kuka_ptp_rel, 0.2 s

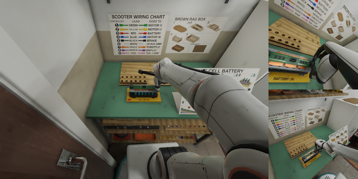R joints 0 -17 135 -39 35 37, 511 -35 97, 2 -1 -100, 92 -40 2, 6, tips 20 48 154, 26 87 156, 9 64 89, -14 61 80, -31 59 72. Torso joints 371. Base. Camera 18 152 636, 66 -3 -75, -5 -100 0

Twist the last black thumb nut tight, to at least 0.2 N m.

GRIP(6.2)
SET_thumb({thumb_x -6.8, thumb_y -12.1, thumb_z 4.9})
SET_index({index_x -1.1, index_y 11.0, index_z 4.1})
